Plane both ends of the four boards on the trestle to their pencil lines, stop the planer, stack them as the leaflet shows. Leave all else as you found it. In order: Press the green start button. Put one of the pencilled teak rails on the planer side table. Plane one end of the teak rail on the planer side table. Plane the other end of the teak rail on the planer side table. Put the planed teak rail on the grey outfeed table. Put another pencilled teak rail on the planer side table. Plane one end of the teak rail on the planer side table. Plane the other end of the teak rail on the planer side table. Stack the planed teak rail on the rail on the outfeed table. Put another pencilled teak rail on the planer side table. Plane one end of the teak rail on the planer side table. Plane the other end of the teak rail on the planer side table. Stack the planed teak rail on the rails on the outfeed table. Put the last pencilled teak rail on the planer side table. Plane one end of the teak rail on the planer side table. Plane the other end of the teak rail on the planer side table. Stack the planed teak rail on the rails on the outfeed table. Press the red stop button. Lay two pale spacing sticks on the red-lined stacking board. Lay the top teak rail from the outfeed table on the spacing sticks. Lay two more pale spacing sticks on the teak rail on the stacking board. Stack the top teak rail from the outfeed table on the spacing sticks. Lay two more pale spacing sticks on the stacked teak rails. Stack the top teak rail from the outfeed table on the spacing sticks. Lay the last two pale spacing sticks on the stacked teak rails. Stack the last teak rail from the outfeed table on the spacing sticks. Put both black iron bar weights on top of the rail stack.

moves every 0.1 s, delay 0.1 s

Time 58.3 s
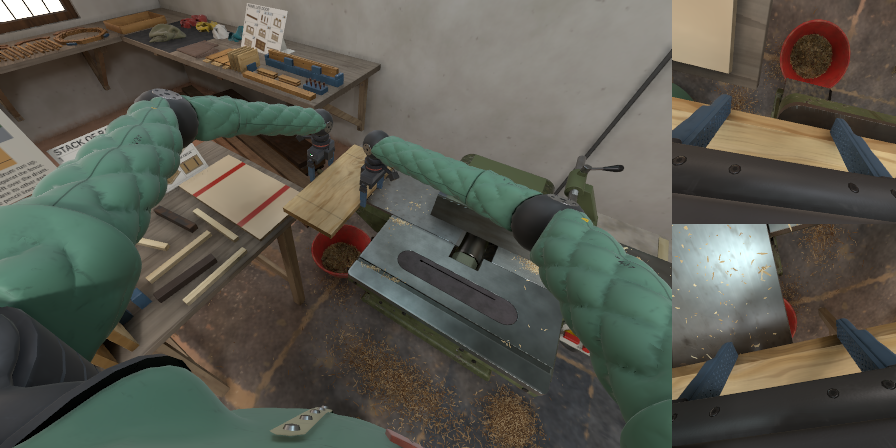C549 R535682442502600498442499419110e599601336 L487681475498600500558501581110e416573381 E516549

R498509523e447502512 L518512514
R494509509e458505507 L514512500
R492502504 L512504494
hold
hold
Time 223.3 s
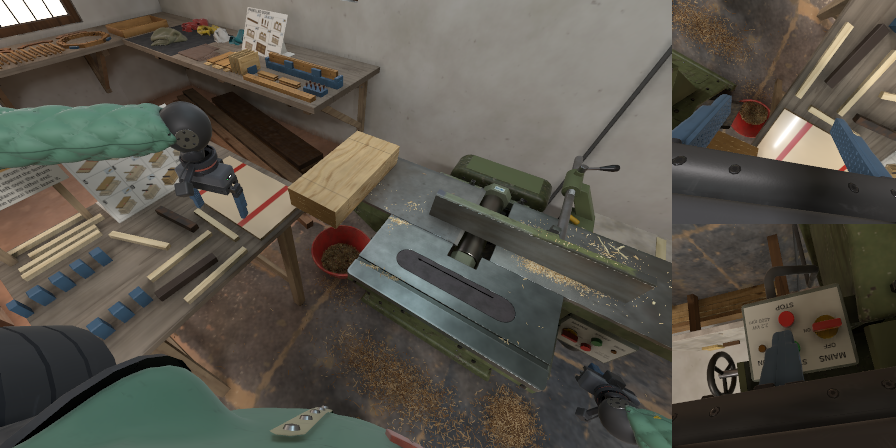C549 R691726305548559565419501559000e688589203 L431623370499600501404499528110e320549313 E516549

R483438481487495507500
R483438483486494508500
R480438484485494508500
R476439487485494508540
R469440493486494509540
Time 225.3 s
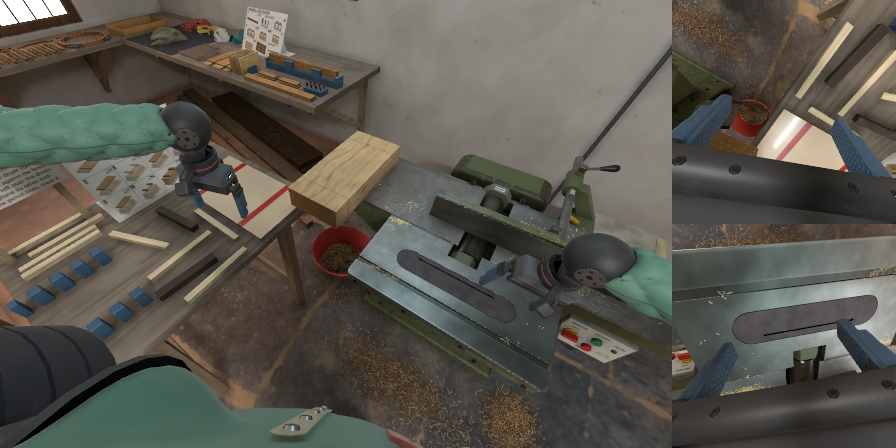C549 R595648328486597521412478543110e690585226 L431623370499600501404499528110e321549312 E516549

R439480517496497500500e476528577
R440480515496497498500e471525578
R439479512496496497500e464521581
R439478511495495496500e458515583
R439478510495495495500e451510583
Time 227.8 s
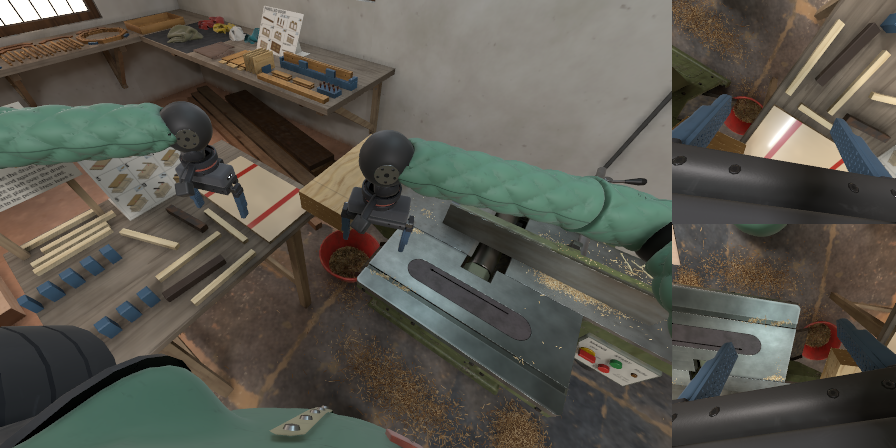C549 R521623345501600500404501528110e642590320 L432623369499600500404499528110e321549312 E516549

B528510530
B530510532
B532511535
B534512538
B535513538
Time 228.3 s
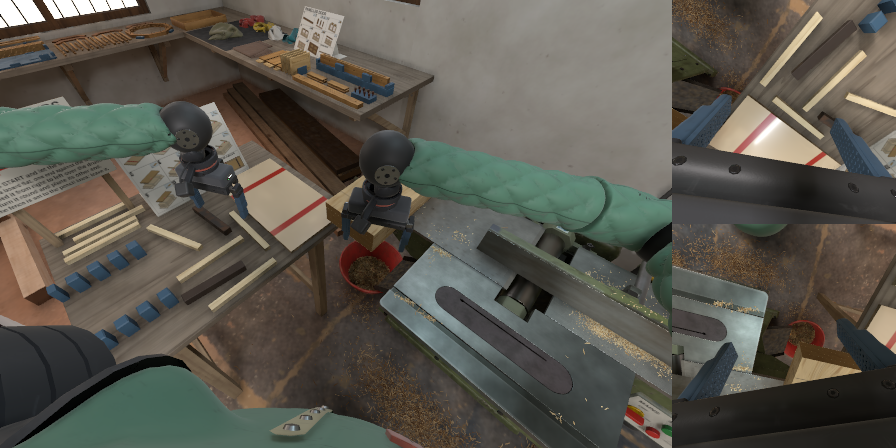C549 R521623344501600500404501528110e640590324 L432623369499600501404499528110e320549311 E516549

B536513540
B537513542
B537513541
B537514540
B537513540
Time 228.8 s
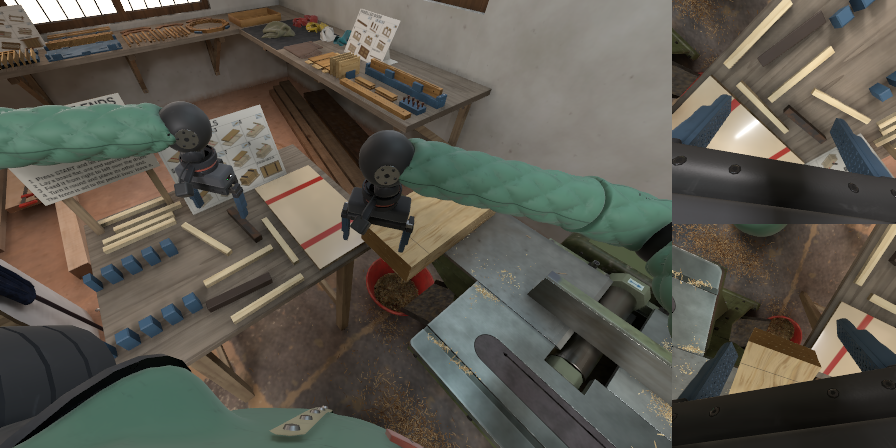C549 R521623344501600500404501528110e642590320 L432623369499600501404499528110e321549311 E516549

B536512540
B536513540
B533512536
B532511535
B530511533
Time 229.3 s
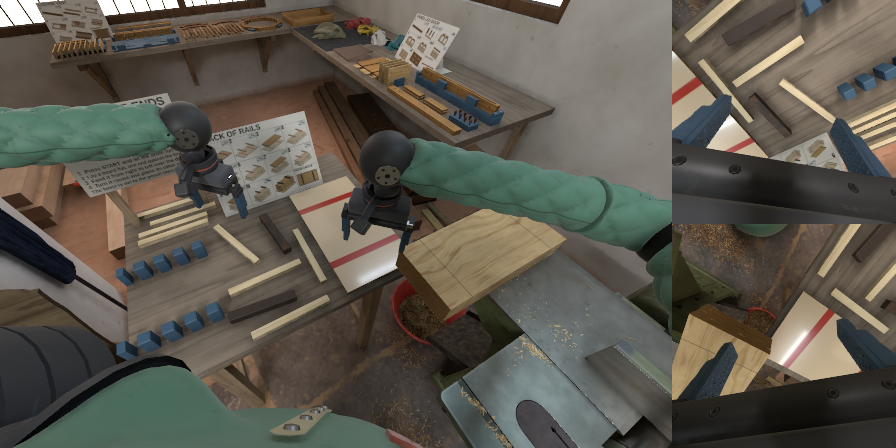C549 R521623344501600500404501528110e642590319 L432623368499600501404499528110e321549311 E516549

B527510530
B525508527
B522507524
B518506520
B514505516
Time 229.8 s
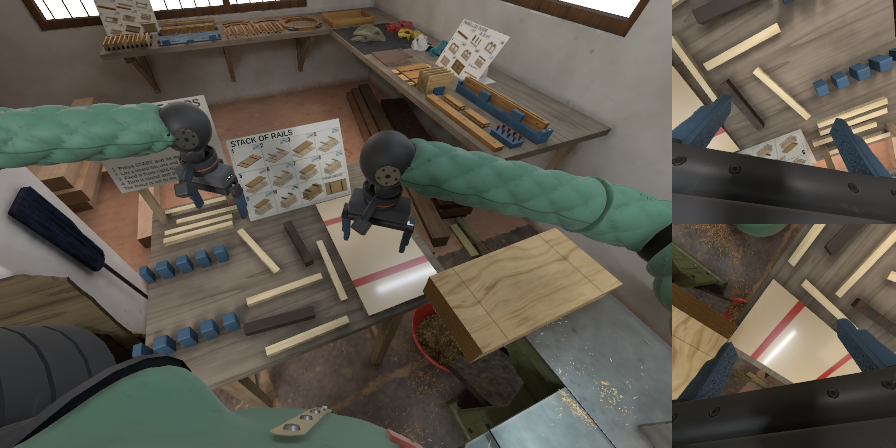C549 R521623344501600500404501528110e642590319 L432623368499600501404499528110e322549311 E516549

B511504512
B508503508
B504501504
hold
hold
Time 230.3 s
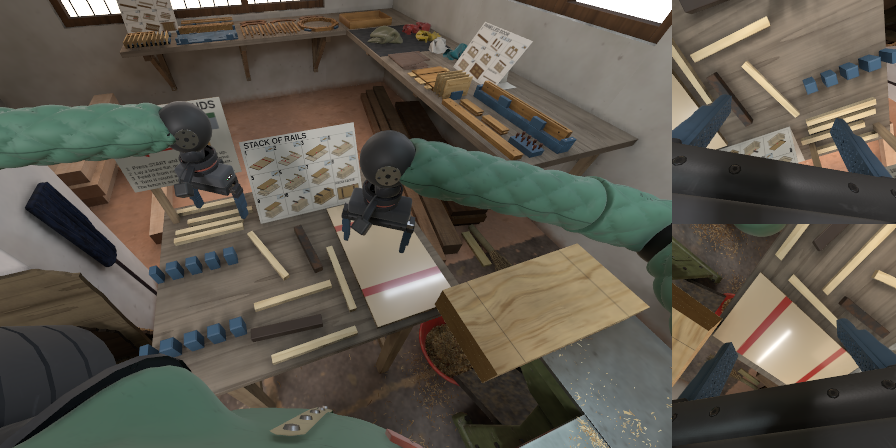C549 R521623344501600500404501528110e642590319 L432623368499600501404499528110e322549311 E516549

hold
hold
hold
hold
hold
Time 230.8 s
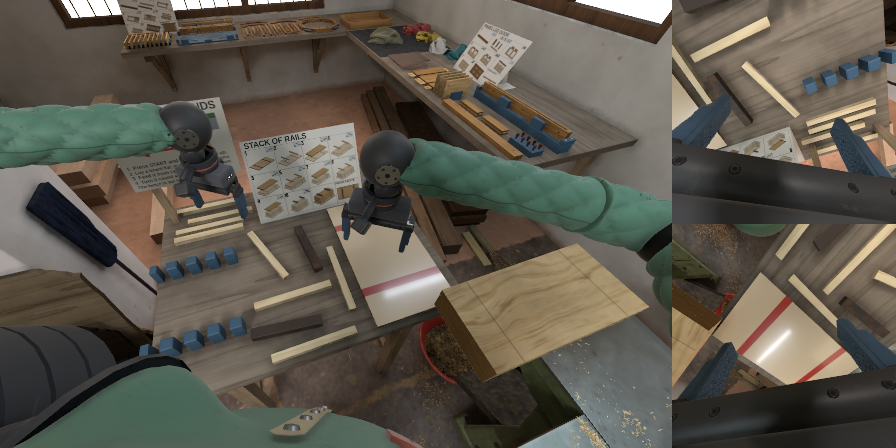C549 R521623344501600500404501528110e642590320 L432623369499600501404499528110e321549312 E516549

hold
R501499498500499500460 L501499499500501500460
R500502499500494500460e502489503 L498504506499505500460
R499505501500487500460e502478506 L494512515498510499460
R498509503501478500469e500484505 L488523527497517498475
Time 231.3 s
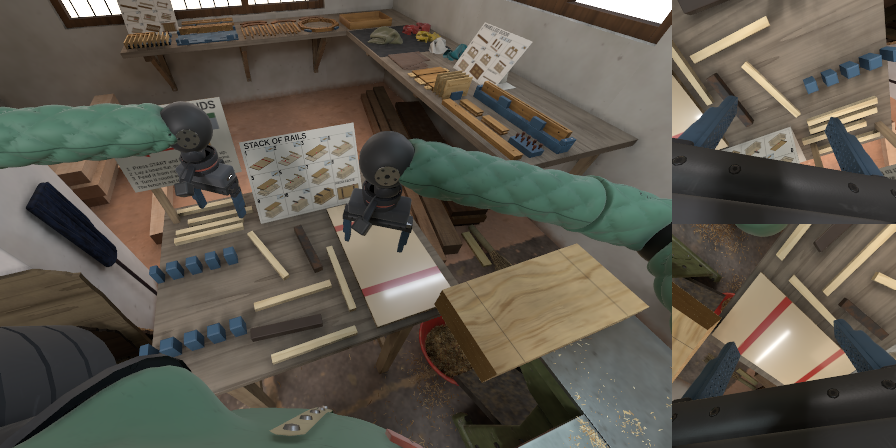C549 R521624344501600500403501525093e642588320 L431624370499600500405499531087e322549312 E516549

R497513504501470500500e497495504 L484532537496523498500
R496514505501468500500e497500503 L481536540497525499500
R496515505500467500500e497502503 L479539539498527499500
R496515504500467501500e496500503 L476540532500527499500
R497515503501467500500e497500503 L473543525502527499500
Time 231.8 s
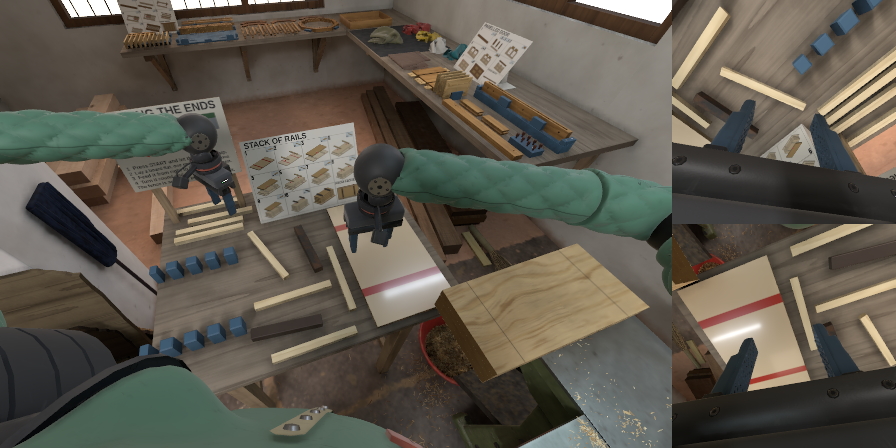C549 R519631347501600501404501473062e642583321 L423642389501600493426505567062e326548320 E516549

R496513503501467500500 L470545518504526499500
R495513503501467500500 L469544513506524500500
R495514505501467500500 L475536509505519500500
R496514505501467500500e495508502 L484523505504513500500e502510504
R497514505500467501500e494511501 L493510502
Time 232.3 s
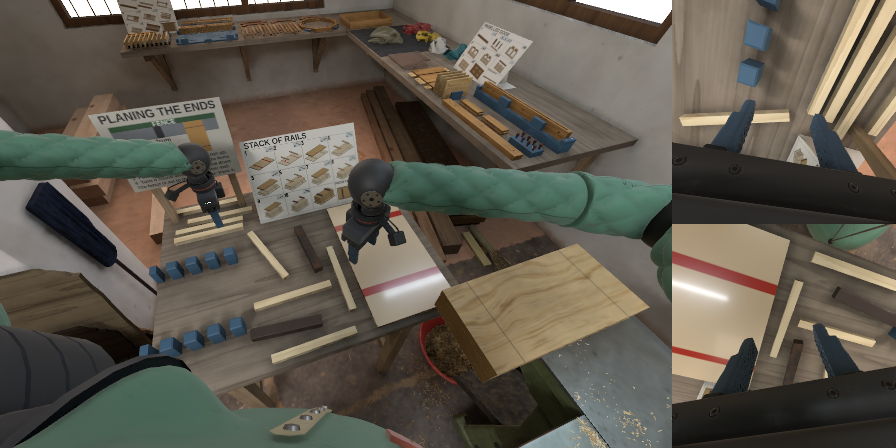C549 R516640350500600502439501421062e640583323 L407666400500600498463502593062e327552321 E516549

R497515505500467500500e493505504 L498502499501502500500
R496514506501467500500e493499506
R495512506501467500500e492497507
R495513506501467500500e491497507
R495512506501467500500
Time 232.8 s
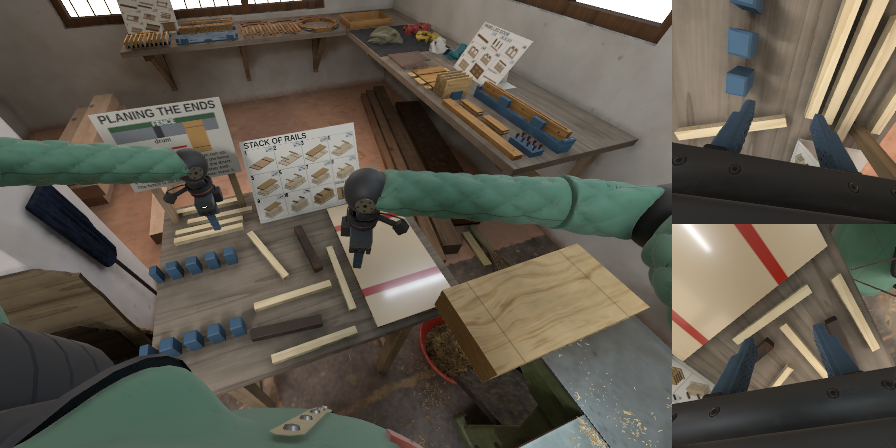C549 R514648353499600502497502400062e637584325 L405669400500600500469500595062e326554320 E516549

R495512506500467500500
R495511506500467500500
R495512507501466500500
R495511507501467500500
R495511506500468499500
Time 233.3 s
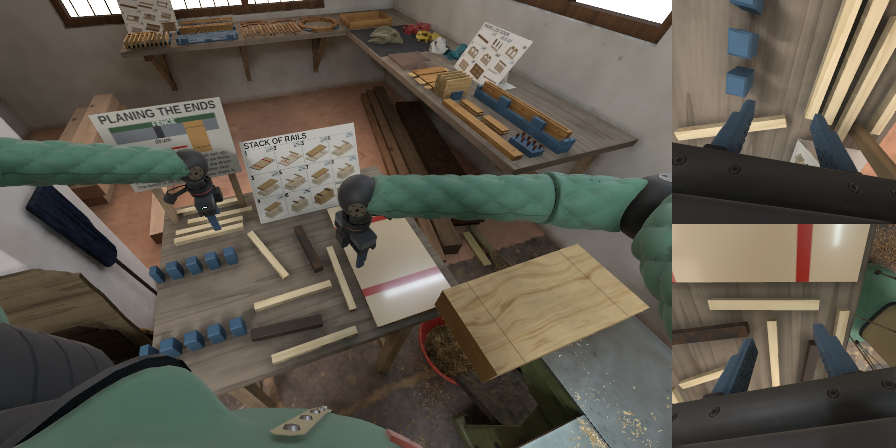C549 R511656358498600501557502418062e634582328 L405669400500600500468500595062e327554320 E516549

R495511507500467499500e487494510
R495511508501467500500e486494510
R495510508501468500500
R495511507500467499500
R494510507500467499500
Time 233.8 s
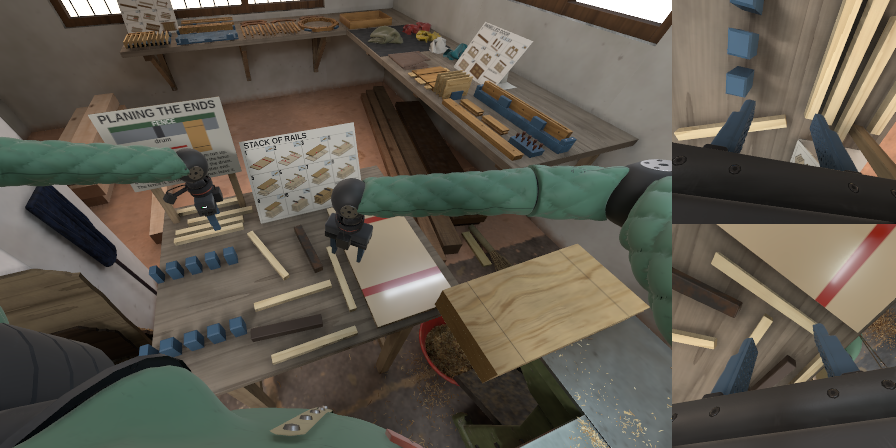C549 R508663362499600500594501466062e628579332 L405669400500600500468500595062e327554320 E516549

R494510507500467500500
R495510507501469500500
R496508506501475500500
R498505504500483500500
R500501501500491500500
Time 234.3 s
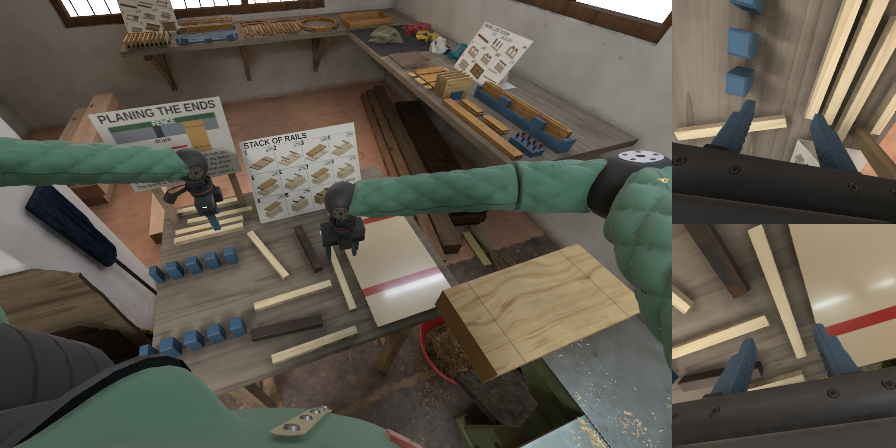C549 R505669367500600500597500524062e622577336 L406669400500600500468500595062e327554320 E516549

hold
hold
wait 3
L501498498
hold
hold
